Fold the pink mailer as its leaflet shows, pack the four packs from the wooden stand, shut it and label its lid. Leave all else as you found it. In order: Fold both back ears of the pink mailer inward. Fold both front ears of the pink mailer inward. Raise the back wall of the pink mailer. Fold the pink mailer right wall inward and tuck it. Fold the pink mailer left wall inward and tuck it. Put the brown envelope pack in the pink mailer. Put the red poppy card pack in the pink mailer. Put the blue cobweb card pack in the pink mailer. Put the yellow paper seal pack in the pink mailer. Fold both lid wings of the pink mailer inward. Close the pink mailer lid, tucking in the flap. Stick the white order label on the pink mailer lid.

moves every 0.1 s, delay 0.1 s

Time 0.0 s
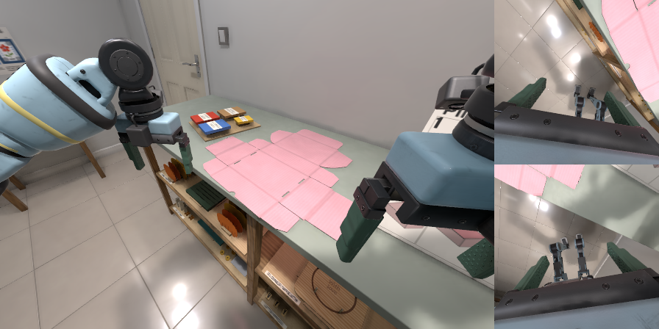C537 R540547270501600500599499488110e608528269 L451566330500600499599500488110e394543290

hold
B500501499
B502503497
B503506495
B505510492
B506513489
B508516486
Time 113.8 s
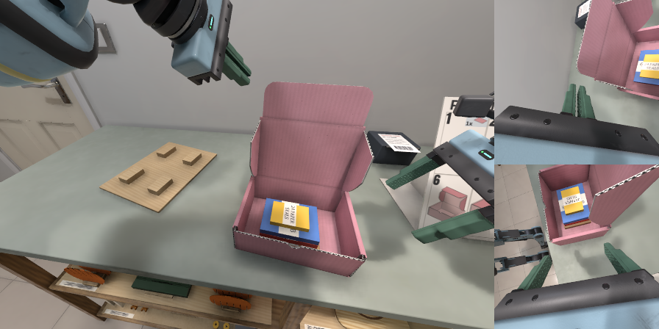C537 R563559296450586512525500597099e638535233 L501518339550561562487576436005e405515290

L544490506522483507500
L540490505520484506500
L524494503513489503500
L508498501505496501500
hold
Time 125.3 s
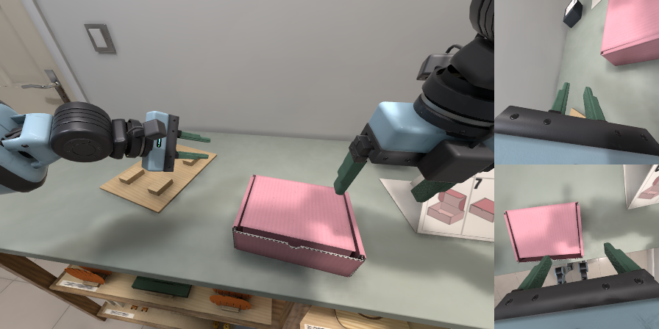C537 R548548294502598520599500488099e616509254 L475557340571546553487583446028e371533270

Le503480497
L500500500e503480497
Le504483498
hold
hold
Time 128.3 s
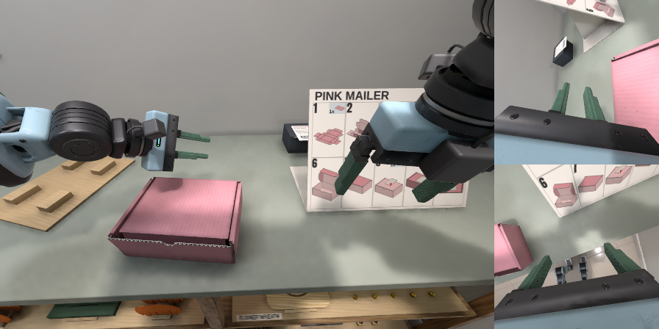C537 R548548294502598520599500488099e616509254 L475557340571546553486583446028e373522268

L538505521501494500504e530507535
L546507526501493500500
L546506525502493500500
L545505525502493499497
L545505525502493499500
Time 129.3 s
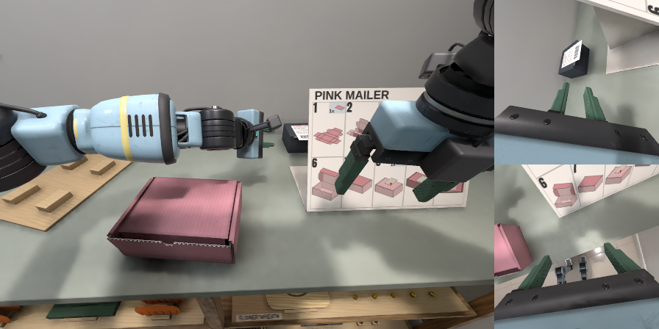C537 R548548294502598520599500488099e616509254 L519563365557544569499585447029e414529297

L542505522501493500504e555509507
L526503514e535505503
L509501505
L500500501501500500497
hold
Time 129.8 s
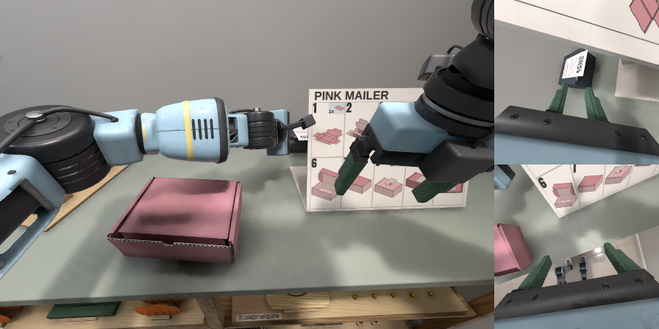C537 R548548294502598520599500488099e616509254 L533566372551543574503585448032e435532300

hold
hold
hold
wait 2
L515514508505500500503
L528527516510500500500
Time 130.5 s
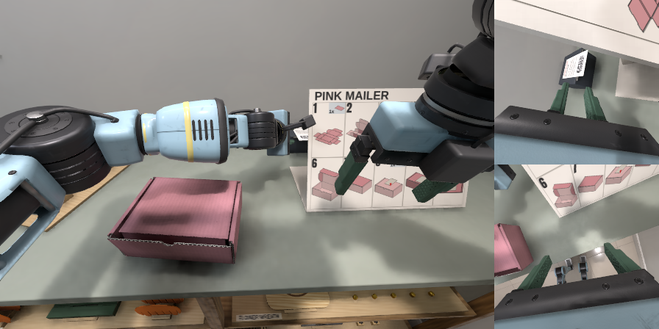C537 R548548294502598520599500488099e616509254 L534566373551542575503586450032e435533301

L526525515508500500495
L515511513
L508503511
L507504510
L508504511
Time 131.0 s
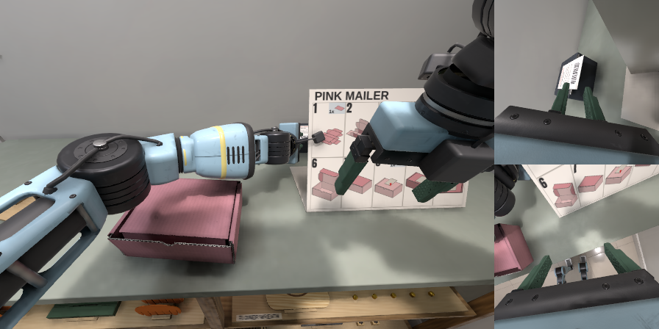C537 R548548294502598520599500488099e617509254 L544575380551535578503590457028e448543300

L507502511501500500486
L504499507
L501498502500500500486
L500497500
L500497500
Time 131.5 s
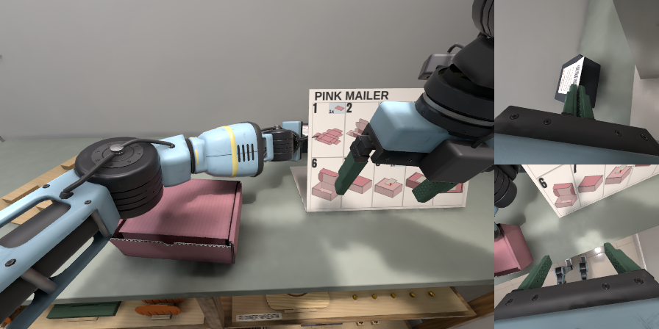C537 R548548294502598520599500488099e616509254 L546574384552534578503591459002e454544299

hold
hold
hold
L500496499499499500500
L500489499500499501500
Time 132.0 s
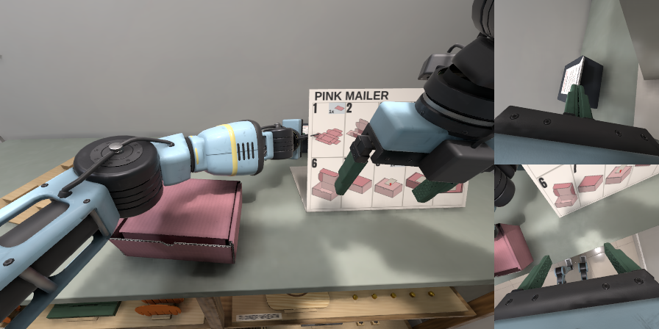C537 R548548294502598520599500488099e616509254 L546573385552534579503591459000e454543299

L498482500502500501500
L496482502504500500500e495489500
L492481504504500500500
L488480503504500500500
L476475499506500500500
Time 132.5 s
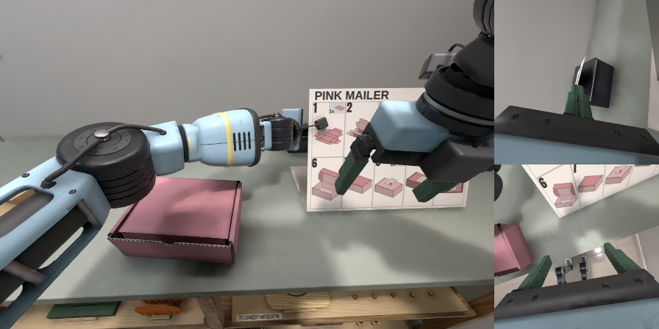C537 R548548294502598520599500488099e616509254 L543564385551530581502593464000e452538299

L464474494507500501500
L459481489506500500500
L460491486504500500500
L461496486
L461497485502500500500e456497494
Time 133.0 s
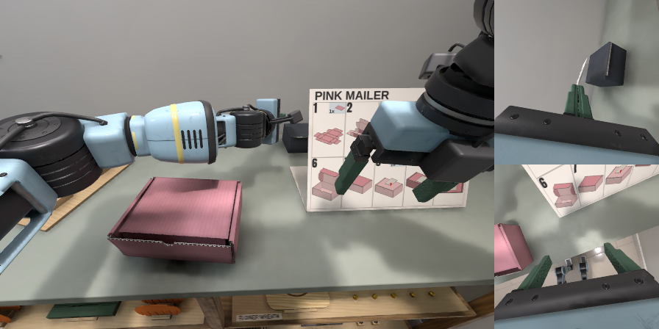C537 R548548294502598520599500488099e616509254 L524554380551522583501596473000e430535301

L461498485503500500500e458498492
L460498485503500500500
L460497485503500500500
L463498486
L477499491501501501500
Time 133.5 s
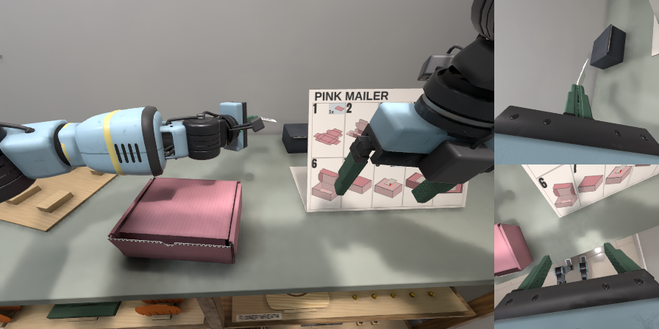C537 R548548294502598520599500488099e617510254 L503552372550518585502598479000e407535296

hold
L500500500500500500500
hold
B499500501
B491500508
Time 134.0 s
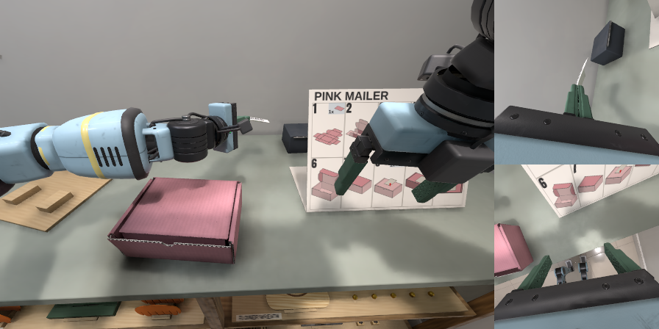C537 R548548294502598520599500488099e616510254 L499552371551517584501598479000e401535293

B476500520
B461498533
L499496495 B451497541
B448497543
B453498539
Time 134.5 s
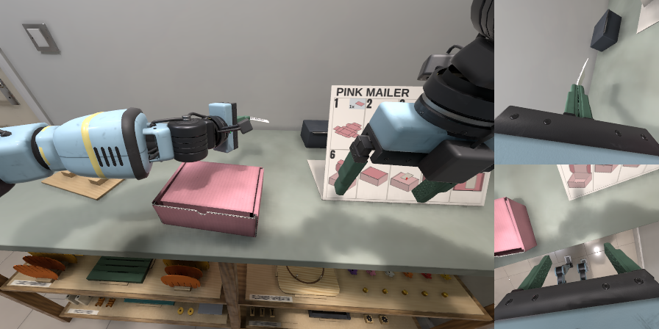C537 R548548294502598520599500488099e618510255 L499552371551517584501598479000e403535298

B466498530
B482499516
hold
hold
hold
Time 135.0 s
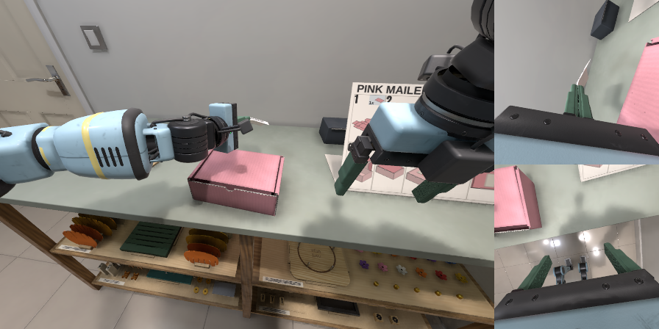C537 R548548294502598520599500488099e616510254 L499552371551517584501598479000e401535293

hold
hold
hold
hold
L495502477503506500500
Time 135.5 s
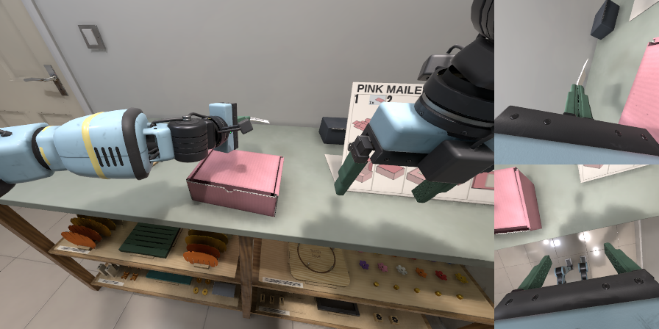C537 R548548294502598520599500488099e616510254 L499552371551518584501598479000e401535293

L489503454506512499500
L485504445507514499500
L487504445507514499500e462514475
L489505448507514499500e465515474
L490507453507513499500e470517475
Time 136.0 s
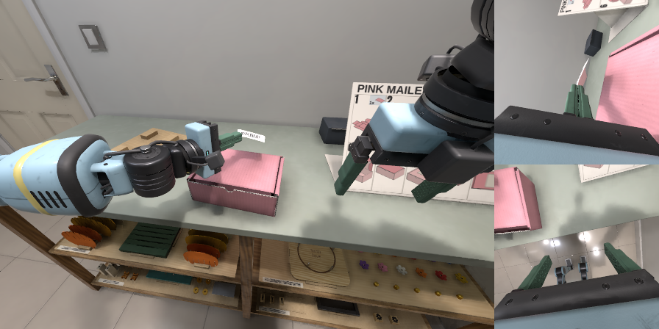C537 R548548294502598520599500488099e617510254 L494554346568508573499599489000e385542285

L493513470505508499500
L498516487503504500500
L501512497502501500500
hold
hold
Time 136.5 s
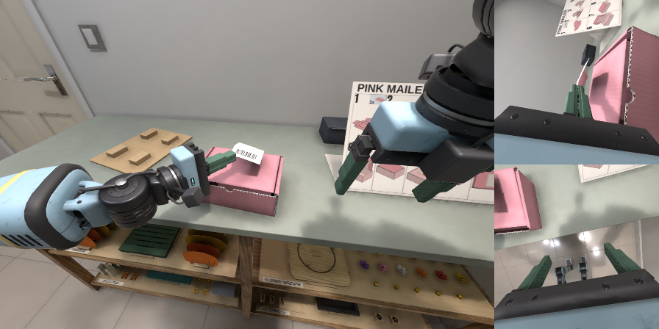C537 R548548294502598520599500488099e616509254 L491559336574503567499600496000e377550277

hold
L499507501
L499513501
L499514501
L500512500
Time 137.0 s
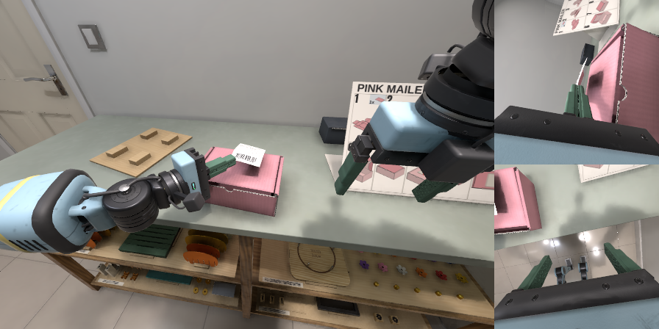C537 R548548294502598520599500488099e616509254 L491563336574503567499600497000e377552277

L500511500499500500500
L499510499498500500500
L498509498496500501500
L498508498494500502500
L498507499493500502500
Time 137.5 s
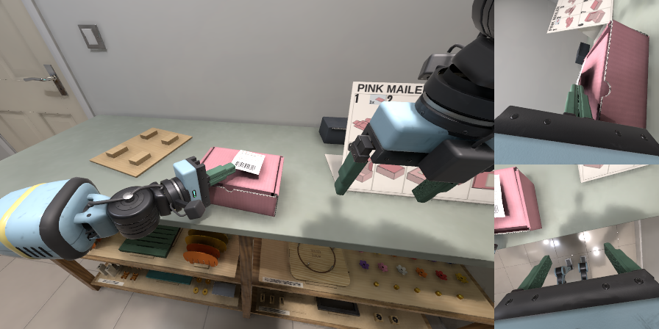C537 R548548294502598520599500488099e616509254 L491569335574507567498600492000e377555276

L498507499493500502500
L499507499493500502500
L499507499494500502514
L499502499496500501509
L499499499498500500505
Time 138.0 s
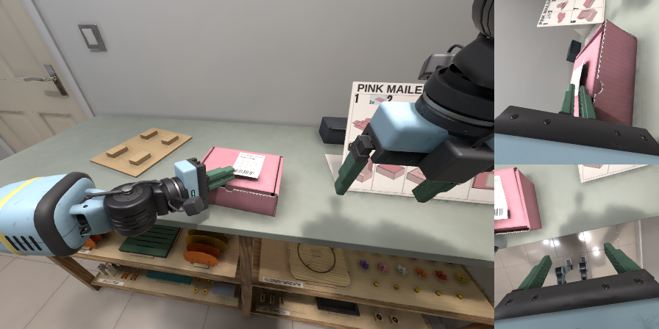C537 R548548294502598520599500488099e616509254 L490571335574516565495598481013e376550277

L499499499
L497497498
L491497491
L485495485
L485490485497500501500
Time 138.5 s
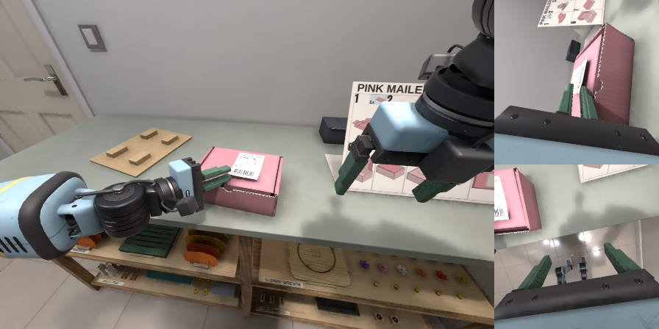C537 R548548294502598520599500488099e616509254 L487570332574517565495598479014e375549275

L489486489493500502500
L494485494491500503500e495468494
L498486498491500503500
L500491500
hold
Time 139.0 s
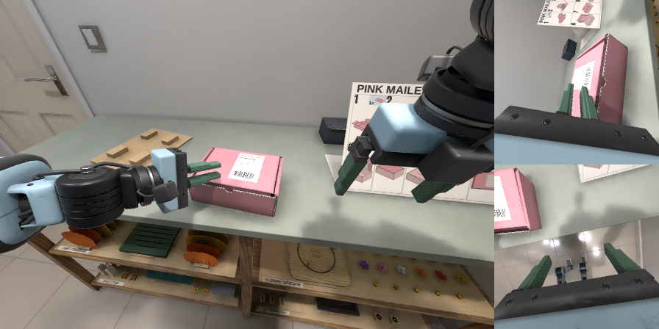C537 R548548294502598520599500488099e616510254 L483563328573528562492594468014e370537270

hold
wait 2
L507502507491497506507
L514504514483494513500
L517504516481493516512
L515505515481493516500
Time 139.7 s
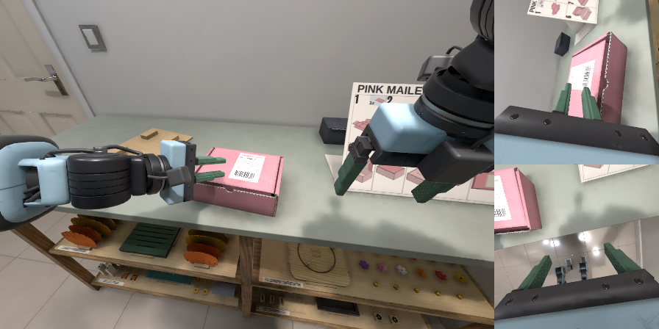C537 R548548294502598520599500488099e617510254 L486564331568542561485588455021e377527275

L513504515480492515507e545459516
L514503516479491516500e546478520
L517504516477491518500e551496527
L519504514475492519506e556503528
L518503513476492517500
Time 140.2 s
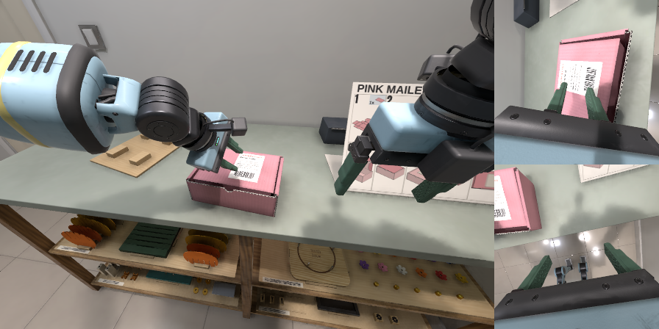C537 R548548294502598520599500488099e616510254 L494566340541579545472558424036e402510286

L516501512479492516507
L513501511482493514500
L511500510485494512500
L510500509486495511500
L509499508488495510500
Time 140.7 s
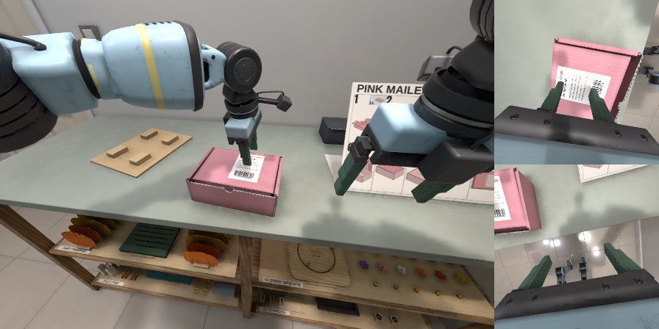C537 R548548294502598520599500488099e616510254 L502567346511598513472516405049e433512295

L506499505492497507500
L503504503496498504505
L500515502
L500523501500499500497e498506502
L500521501e497505502
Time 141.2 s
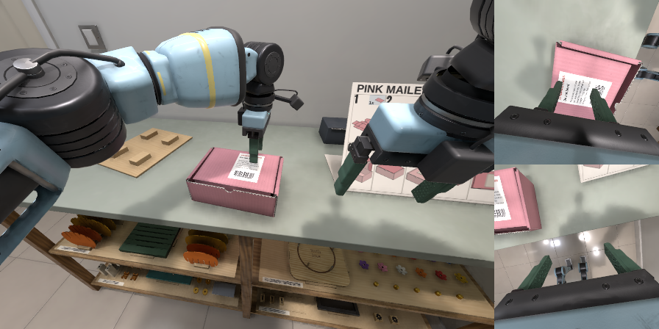C537 R548548294502598520599500488099e616510254 L505570349500600500475499403054e450518296

L500514501501500500500
hold
hold
hold
hold
hold
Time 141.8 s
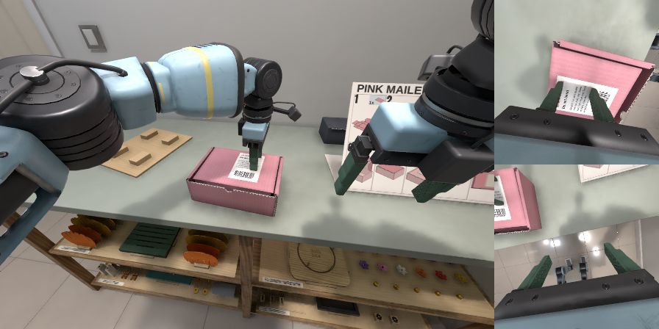C537 R548548294502598520599500488099e616510254 L505575349500600501476501403051e448519297

L499500497
L498495494
L497496490
L496500488
L497506491
L499509497
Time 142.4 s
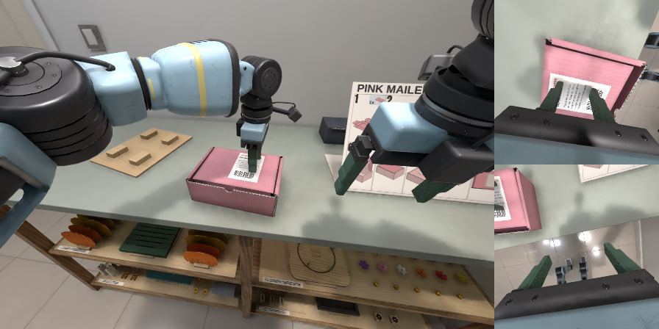C537 R548548294502598520599500488099e616510254 L504574345500600500476500403051e444517296

L500507500
L500506500
L500500497
L499495494
L497496490
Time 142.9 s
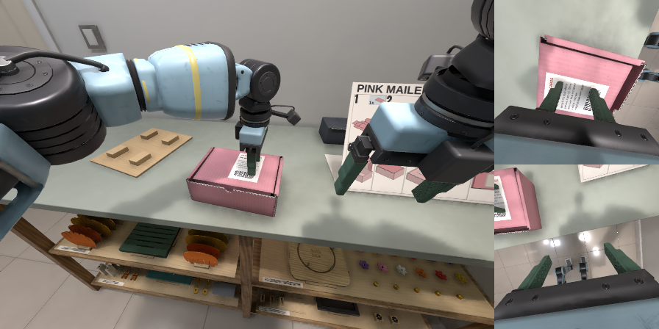C537 R548548294502598520599500488099e616510254 L504575344500600501476501403051e443517296

L496500488
L498506491
L499509497e499499500
L500507500e501500500
L500506500
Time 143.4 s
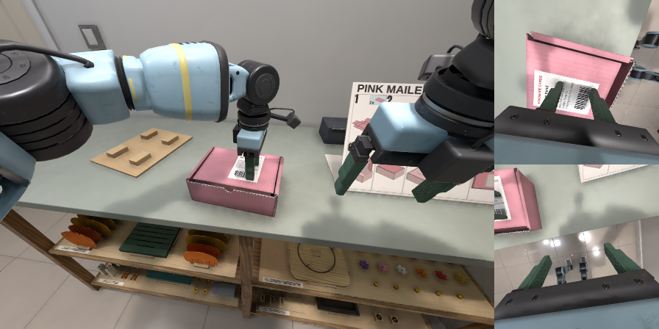C537 R548548294502598520599500488099e617510254 L503575340500600501476501403050e439515296

L500500500
L498494501
L491493503
L482496504
L478499505
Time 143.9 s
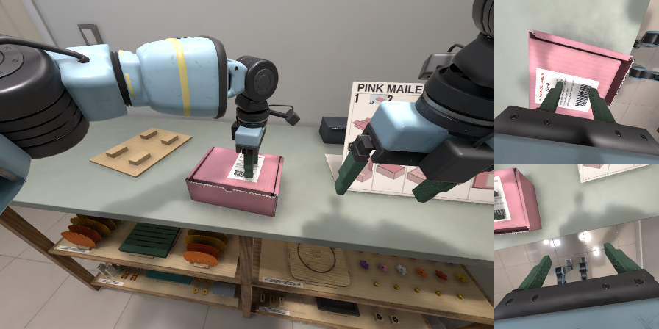C537 R548548294502598520599500488099e616509254 L501573340500600500476500403051e438514296

L479501506
L487507504e491500500
L495512501
L500509500
L500506500
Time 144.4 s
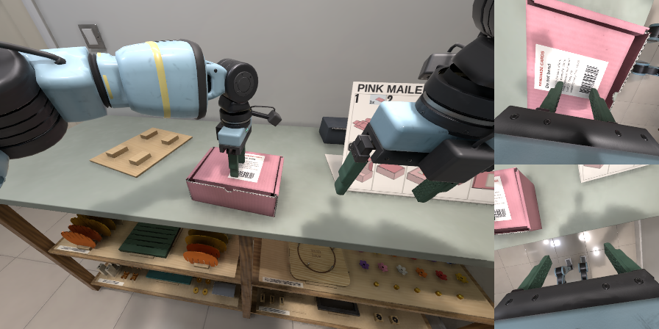C537 R548548294502598520599500488099e616509254 L493575342500600501476501403050e431514296

L501500502
L502495505
L503495510
L504499512
L502506508
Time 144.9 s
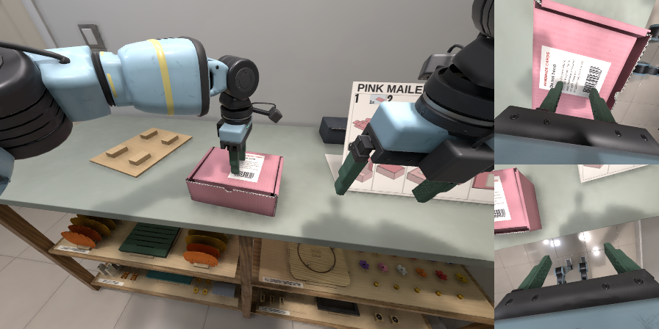C537 R548548294502598520599500488099e616509254 L494574344500600500476500403051e433515296

L501510503
L500507501
L500506501
L500500503
L501495506
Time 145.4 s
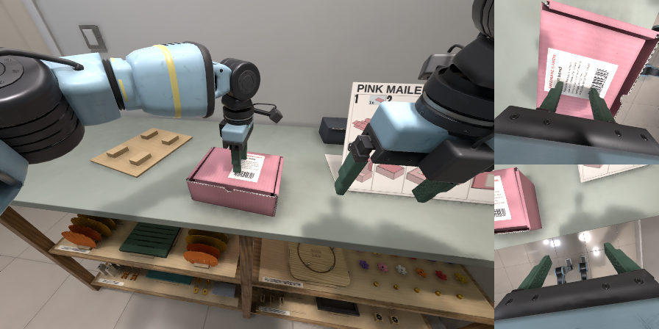C537 R548548294502598520599500488099e617510254 L495575347500600501476501403050e435517297

L503495511
L504499512
L502506508
L501509503e502502500
L500507501
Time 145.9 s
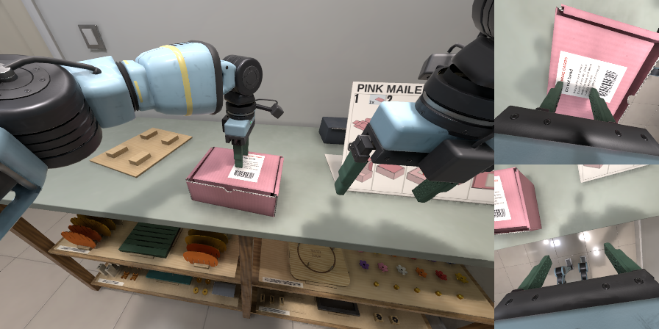C537 R548548294502598520599500488099e616509254 L496575351500600500476500403050e440519297

L500506501
L499500501
L499495500
L500494500
hold
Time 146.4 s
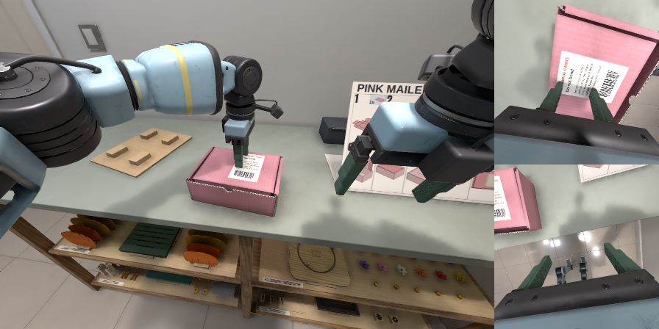C537 R548548294502598520599500488099e616509254 L495574351500600500476500403051e440518297

hold
hold
L483486485
L466471470500500500507e450472489
L455466471e446472485
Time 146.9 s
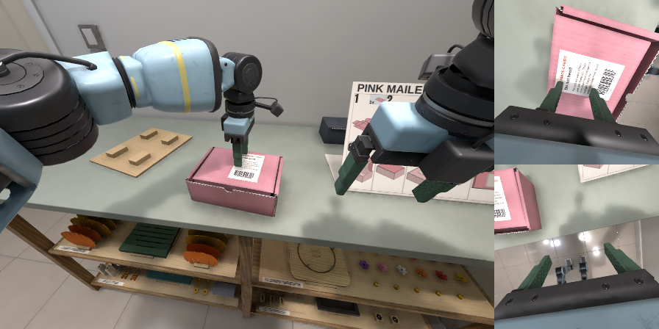C537 R548548294502598520599500488099e616509254 L493571348500600500476500403051e436516296

L453472481499500500511e453483485
L452477493e459490486
L450480499499500500511e463494487
L449481501e465496486
L449480501500500500511e469497486
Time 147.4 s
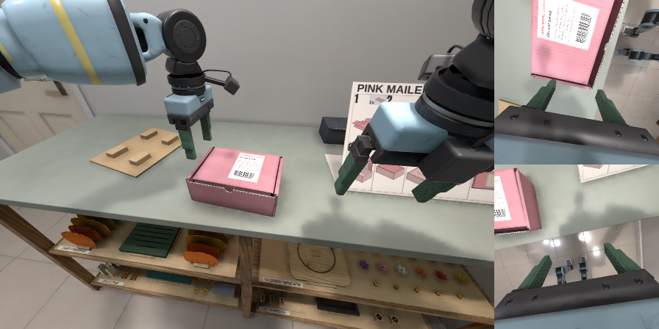C537 R548548294502598520599500488099e616510254 L468557340500600500476500403080e411507288

L449480502e471498485
L452482502e475498486
L469488501e485499492
L489496500
L500500500
